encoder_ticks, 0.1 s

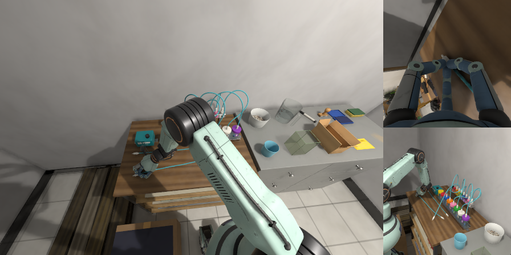R joints -34 56 99 91 40 28, 359 466 822, -15 72 -68, 13 -66 -74, 2, tips 0 -11 143, 7 3 141, -7 4 141. Torso joints 303. Base. Head -6 50. Camera 47 202 1552, 64 -7 -77, -11 -99 0
1665,2683,3175,3080,2506,2371,2,0,-11,143,7,3,141,-7,4,141,303,0,0,2048,1979,2616

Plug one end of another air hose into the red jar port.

1662,2694,3168,3091,2504,2362,23,0,-19,147,17,10,147,-17,10,147,303,0,0,2048,1979,2616
